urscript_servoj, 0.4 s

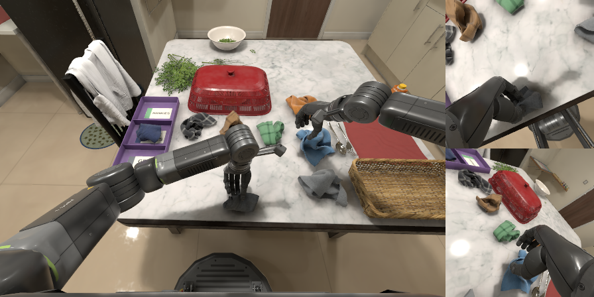R joints 86 62 -98 103 65 -45 32, 513 -273 160, 0 0 -100, 94 34 0, 40, tips 15 20 124, 21 74 125, 4 74 125, -12 75 122, -28 77 109. L joints 51 6 -72 90 51 -100 77, 332 -64 56, -62 -3 -78, -78 -4 62, 1, tips 15 -40 124, 21 -57 125, 3 -56 125, -13 -51 121, -28 -53 109. Torso joints 321. Base. Head 0 52. Camera 78 -3 644, 60 0 -80, 0 -100 0
servoj([1.4968, 1.0831, -1.7149, 1.8036, 1.1395, -0.7800, 0.5527]) # right
rq_move(150) # right
set_thumb([0.015, 0.020, 0.124]) # right
set_index([0.021, 0.074, 0.125]) # right
set_middle([0.004, 0.074, 0.125]) # right
set_ring([-0.012, 0.075, 0.122]) # right
set_little([-0.028, 0.077, 0.109]) # right
servoj([0.8924, 0.1076, -1.2576, 1.5752, 0.8859, -1.7452, 1.3452]) # left
rq_move(252) # left
set_thumb([0.015, -0.040, 0.124]) # left
set_index([0.021, -0.057, 0.125]) # left
set_middle([0.003, -0.056, 0.125]) # left
set_ring([-0.013, -0.051, 0.121]) # left
set_little([-0.028, -0.053, 0.109]) # left
set_torso([0.321])
set_base([0.000, 0.000, 0.0000])
set_head([0.0008, 0.9063])

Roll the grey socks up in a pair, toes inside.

servoj([1.4987, 1.0848, -1.7141, 1.8057, 1.1413, -0.7817, 0.5519]) # right
set_little([-0.028, 0.076, 0.109]) # right
servoj([0.9276, 0.1167, -1.2476, 1.4678, 0.9669, -1.7008, 1.3850]) # left
rq_move(255) # left
set_thumb([0.019, -0.070, 0.109]) # left
set_index([0.020, -0.038, 0.118]) # left
set_middle([0.004, -0.048, 0.121]) # left
set_torso([0.320])
set_base([0.000, 0.000, 0.0001])
set_head([-0.0015, 0.9043])
